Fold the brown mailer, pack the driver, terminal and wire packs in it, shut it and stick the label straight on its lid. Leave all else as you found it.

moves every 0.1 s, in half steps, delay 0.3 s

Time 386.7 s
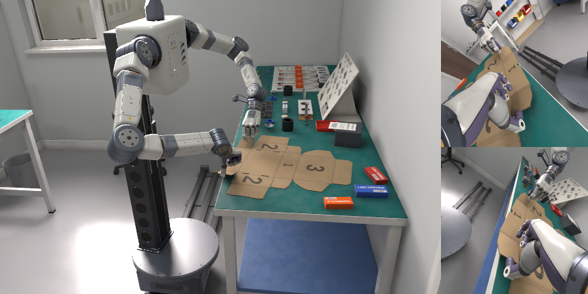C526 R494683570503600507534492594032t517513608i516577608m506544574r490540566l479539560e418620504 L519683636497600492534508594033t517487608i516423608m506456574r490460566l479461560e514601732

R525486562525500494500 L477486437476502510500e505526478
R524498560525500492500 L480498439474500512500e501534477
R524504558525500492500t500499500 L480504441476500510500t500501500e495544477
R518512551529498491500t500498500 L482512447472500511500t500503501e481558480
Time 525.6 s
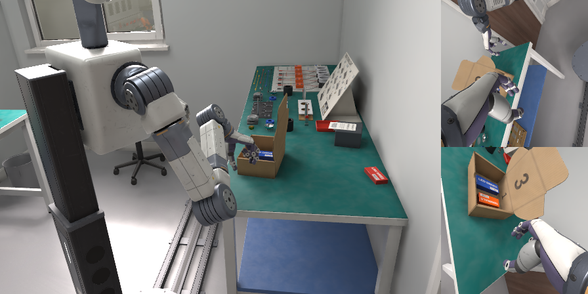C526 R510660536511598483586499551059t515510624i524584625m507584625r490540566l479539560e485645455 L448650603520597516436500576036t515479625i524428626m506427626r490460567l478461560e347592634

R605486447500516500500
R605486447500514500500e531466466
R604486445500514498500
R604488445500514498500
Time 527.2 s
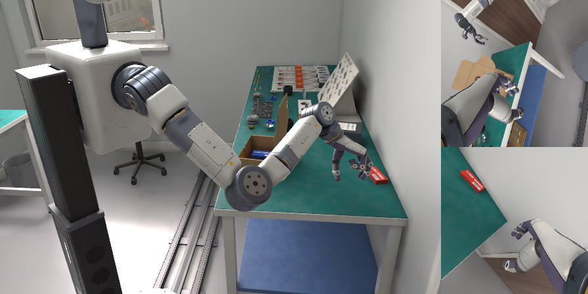C526 R588650491501598479599501510059t515510624i524584625m507584625r490540566l479539560e507624441 L448650603520597516436500576036t515479625i524428626m506427626r490460567l478461560e347591634

hold
hold
hold
hold
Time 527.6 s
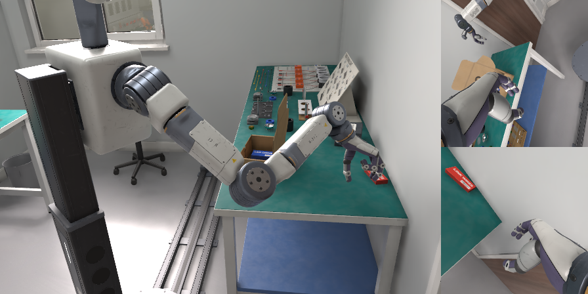C526 R594649488501598479600500508059t515510624i524584625m507584625r490540566l479539560e509623442 L448650603520597516436500576036t515479625i524428626m506427626r490460567l478461560e347591634

R500500498
R499500496 B501501500
R499500494 B502502500
R499500494 B503502500
R499500494 B503503500
R500500492 B504504499
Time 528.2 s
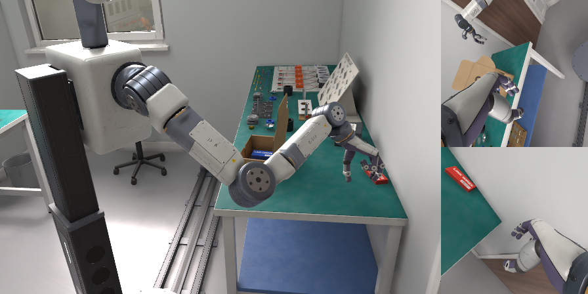C526 R593649488501598479600500508059t515510624i524584625m507584625r490540566l479539560e508623442 L448650603520597516436500576036t515479625i524428626m506427626r490460567l478461560e347591635

R497500488 B505504499
R497498486 B506504499
R499500486 B506505500
R498500484e497492480 B507506500
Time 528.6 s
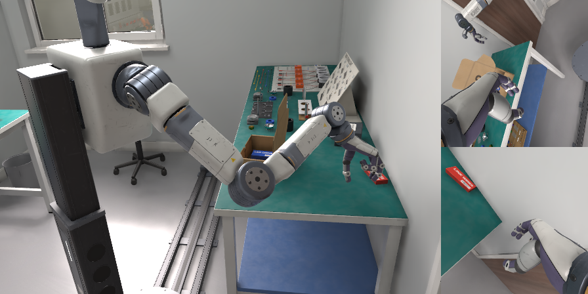C526 R593649488501598479600500507059t515510624i524584625m507584625r490540566l479539560e508623443 L449650605520597516436500577036t515479625i524428626m506427626r490460567l478461560e347592636

R496500482 B508507499
R496500481 B508507499
R497500480500498500500 B509507499
R497500478 B510508499
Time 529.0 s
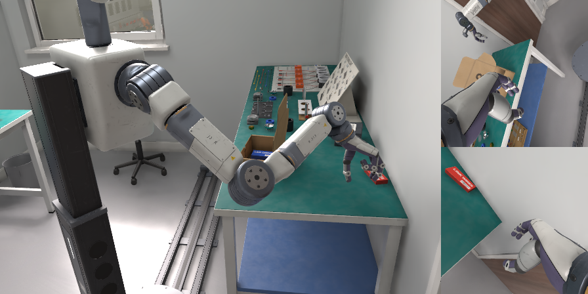C526 R593649488501598479600500507059t515510624i524584625m507584625r490540566l479539560e508622443 L449650608520597516436500577036t515479625i524428626m506427626r490460567l478461560e348592640

R497502476 B510509499
R495500477 B510509499
R494498475 B511509499
R496500472 B512509499
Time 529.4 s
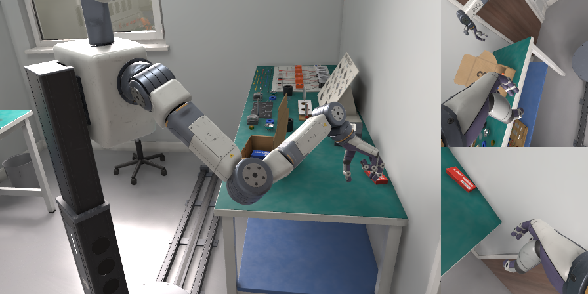C526 R593649488502598479600500508059t515510624i524584625m507584625r490540566l479539560e507621443 L451650613520597516436500577036t515479625i524428626m506427626r490460567l478461560e349592645

R498502472 B512510499
R498502472 B512511499
R495498470 B513511499
R493498471500498500500 B513511498
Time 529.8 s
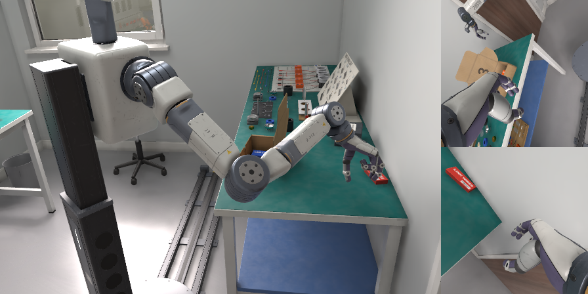C526 R593649488502598479600500508059t515510624i524584625m507584625r490540566l479539560e506620445 L452650619520597516436500577036t515479625i524428626m506427626r490460567l478461560e351592650

R495500470 B513511498
R495502468 B513511499
R496500466 B514511499
R496500466 B514512499
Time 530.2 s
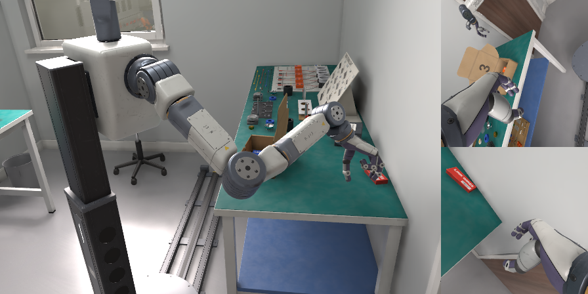C526 R593649489502598479600500508059t515510624i524584625m507584625r490540566l479539560e504619447 L453650626520597516437500577036t515479625i524428626m506427626r490460567l478461560e352592657

R497498468 B514512498
R493500469 B514512499
R494500466 B514512499
R495502468500498500500 B514512499
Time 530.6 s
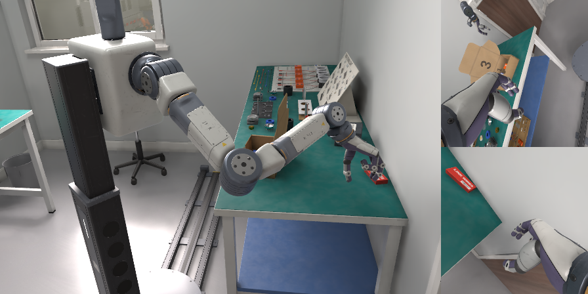C526 R594650489501598479600500508059t515510624i524584625m507584625r490540566l479539560e502617449 L455650633520597516437500577036t515479625i524428626m506427626r490460567l478461560e354592665

R497500468 B514512498
R497500468 B513512498
R496500466 B513511499
R495500468 B513511499
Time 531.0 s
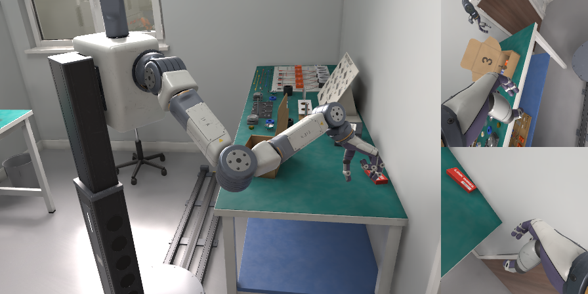C526 R594649489502598479600500508059t515510624i524584625m507584625r490540566l479539560e500617453 L457650640520597516437500578036t515479625i524428626m506427626r490460567l478461560e356592672

R495502468 B513511499
R495500470 B513511498
R497498470 B513511499
R498500472500498500500 B512511499
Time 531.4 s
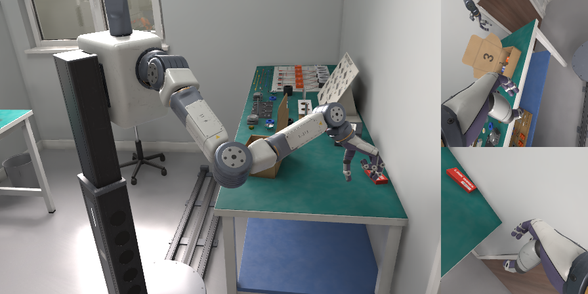C526 R594649489502598479600500508059t515510624i524584625m507584625r490540566l479539560e497616457 L458650647520597516437500578036t515479625i524428626m506427626r490460567l478461560e358592680

R496500472 B512510499
R496500472 B511510499
R498500474 B511510499
R497500476 B510509499
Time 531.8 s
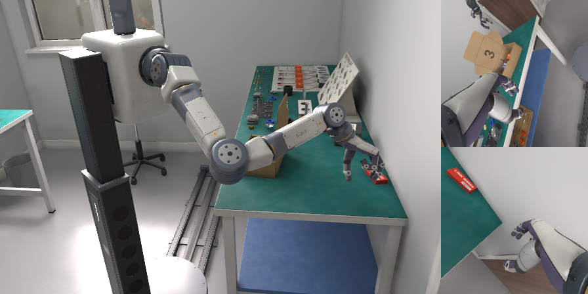C526 R594649489502598480600500508059t515510624i524584625m507584625r490540566l479539560e495616462 L460650653520597516438500578036t515479625i524428626m506427626r490460567l478461560e359592687

R497500478 B510508499
R497502478e490494490 B509508499
R497502478 B509508499
R497500480 B508507499
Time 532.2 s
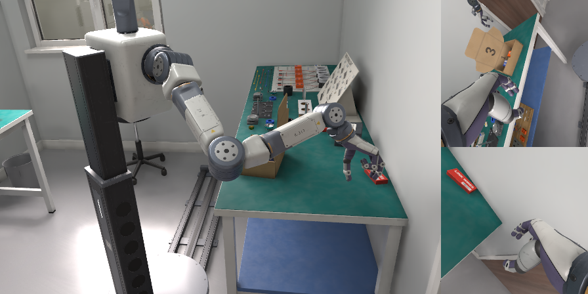C526 R594649490502598479600500508059t515510624i524584625m507584625r490540566l479539560e494616466 L461650659520597516438500578036t515479625i524428626m506427626r490460567l478461560e361592693

R498500482 B507506499
R498500484500498500500 B506506499
R499500486 B506505499
R497500486 B506504500
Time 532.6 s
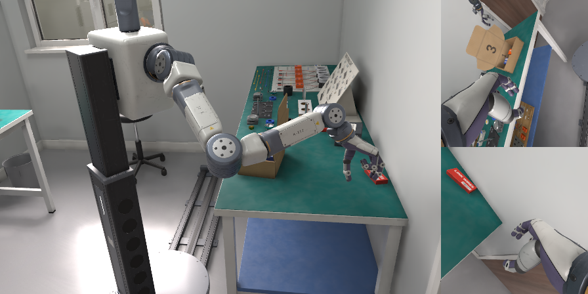C526 R594649489502598479600500508059t515510624i524584625m507584625r490540566l479539560e493616469 L462650663520597516438500579036t515479625i524428626m506427626r490460567l478461560e362592698

R499500488 B505504500
R500502490 B503504500
R499500494 B503503499
R499498494 B502502500
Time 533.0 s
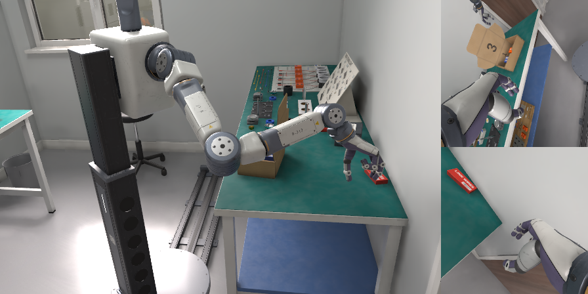C526 R594649489502598479600500509059t515510624i524584625m507584625r490540566l479539560e492616471 L463650666520597516438500579036t515479625i524428626m506427626r490460567l478461560e363592701

B502501500
hold
hold
hold
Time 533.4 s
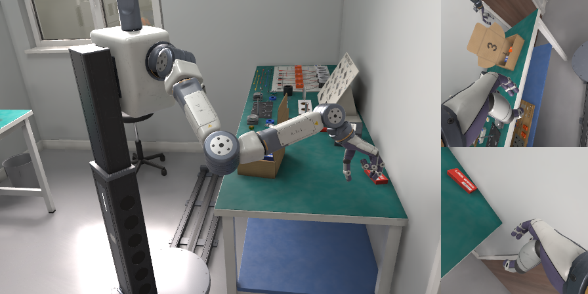C526 R594649489502598479600500509059t515510624i524584625m507584625r490540566l479539560e491616473 L463650668520597516438500579036t515479625i524428626m506427626r490460567l478461560e363592703

hold
hold
R500500500
hold
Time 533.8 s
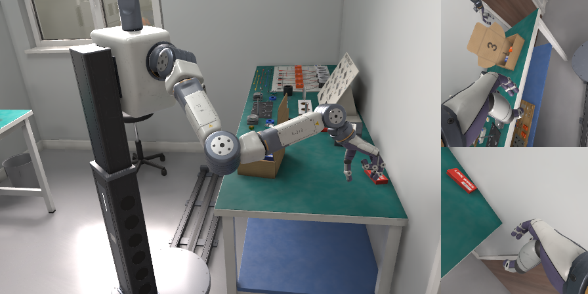C526 R594649489502598479600500509059t515510624i524584625m507584625r490540566l479539560e492616473 L463650668520597516438500579036t515479625i524428626m506427626r490460567l478461560e363592703

hold
hold
R507502511
R514506524
R526510543
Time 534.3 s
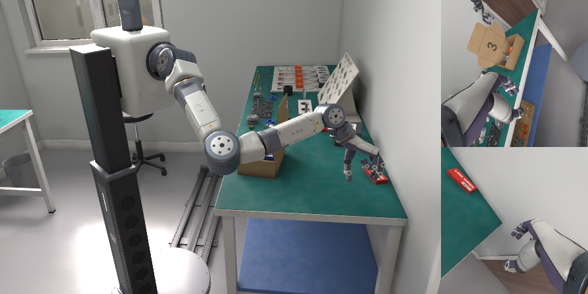C526 R594649489502598479600500509059t515510624i524584625m507584625r490540566l479539560e491616473 L463650668520597516438500579036t515479625i524428626m506427626r490460567l478461560e363592703

R536514559
R549516577
R555520588
R556522594
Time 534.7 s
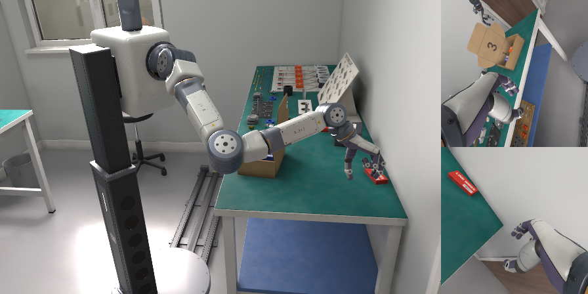C526 R597650494502598480600500509059t515510624i524584625m507584625r490540566l479539560e495615474 L463650668520597516438500579036t515479625i524428626m506427626r490460567l478461560e363592703

R557522596
R555522596
R557522596
R557522596
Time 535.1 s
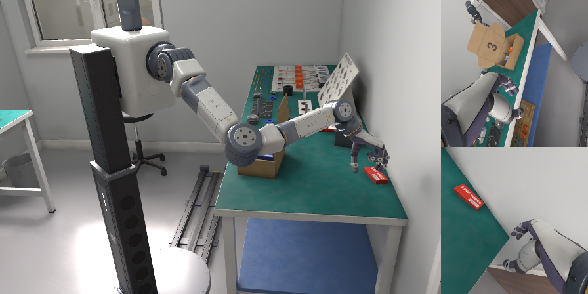C526 R607654510502598479600500508059t515510624i524584625m507584625r490540566l479539560e508615483 L463650668520597516438500579036t515479625i524428626m506427626r490460567l478461560e363592703

R557522598
R557520598
R554522594
R547532579
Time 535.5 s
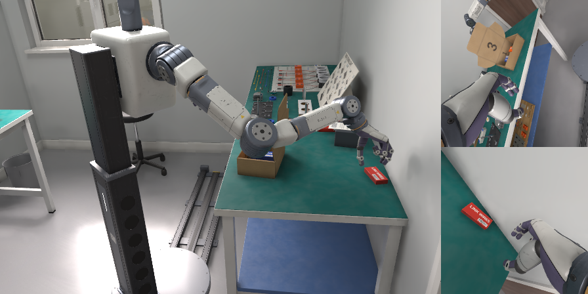C526 R619659529501598479600501508059t515510624i524584625m507584625r490540566l479539560e519618501 L463650668520597516438500579036t515479625i524428626m506427626r490460567l478461560e363592703

R538542565
R527550545
R516552525
R509546510 L502500500
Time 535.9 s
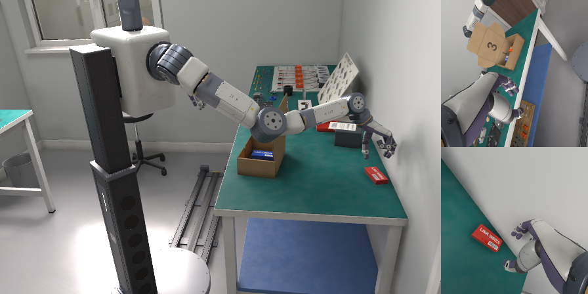C526 R630664547501598479600501509059t515510624i524584625m507584625r490540566l479539560e529617522 L463650668520597516438500579036t515479625i524428626m506427626r490460567l478461560e363592703

R506538501
R505524497m499504500
Rm499505500
Rm499506499
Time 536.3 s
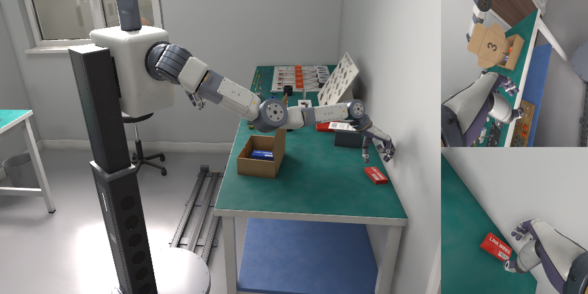C526 R633672554503598479600499509058t515510624i524584625m507581625r490540566l479539560e531615533 L463650668520597516438500579036t515479625i524428626m506427626r490460567l478461560e363592703

R505506493m499507499
hold
R506512492m499508500
R508522490
R508536490499502506500m500508500
